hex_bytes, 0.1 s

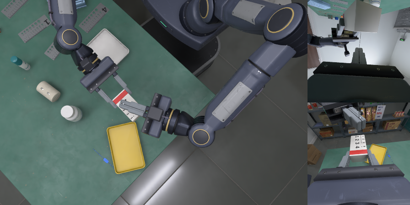R -107 776 141, 63 42 -65, -72 0 -69, 50. L -87 704 108, -94 11 33, -34 -1 -94, 0. Camera 951, -1 99 16, 100 1 0

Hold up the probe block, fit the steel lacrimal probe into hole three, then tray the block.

800800800800800800A36841800807800800800FFF
